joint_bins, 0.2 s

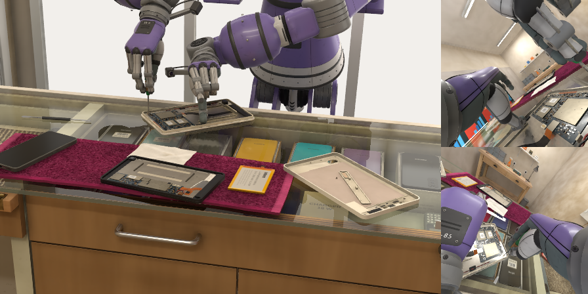R joints 115 59 -86 108 53 -69 64, 590 -242 65, 12 2 -99, 98 -15 11, 1, tips 14 39 124, 24 54 125, 6 55 126, -10 41 57. L joints 111 -11 -111 69 7 -95 105, 645 -114 47, 72 25 -64, -64 -8 -76, 47, tips 15 -5 122, 15 -90 124, 7 -44 74, -10 -40 66. Torso joints 421. Camera 1964 187 538, -90 -18 -39, -20 98 2

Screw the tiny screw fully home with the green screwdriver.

131 101 123 120 114 66 200 1 128 128 128 128 128 128 128 128 128 128 128 128 128 128 128 128 128 128 128 140 128 126 128 128 128 128 128 128 128 128 128 128 129
